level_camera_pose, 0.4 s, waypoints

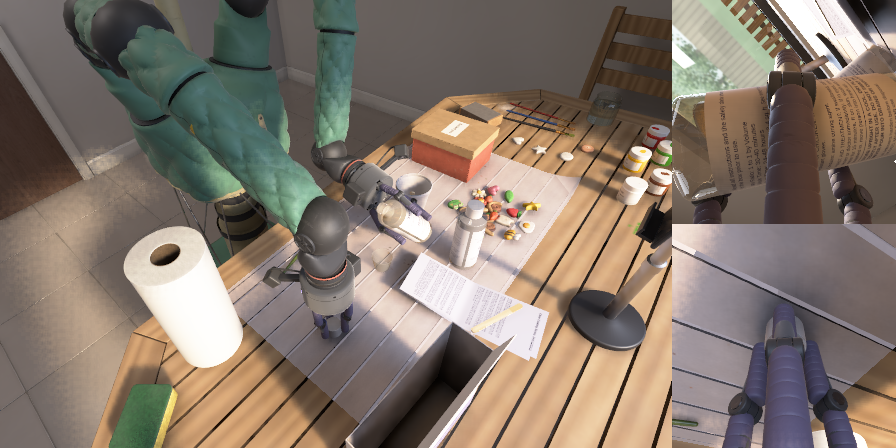R -44 603 366, 0 100 0, 31 0 -95, 28. L 114 519 525, 66 18 -73, 5 96 28, 69. Camera 624, -5 70 71, 100 6 0
R489651342500600500531500405028 L528630381566518427505596528069

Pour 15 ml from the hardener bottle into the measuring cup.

R489651341500600500531500405000 L529631381567515428515593532059
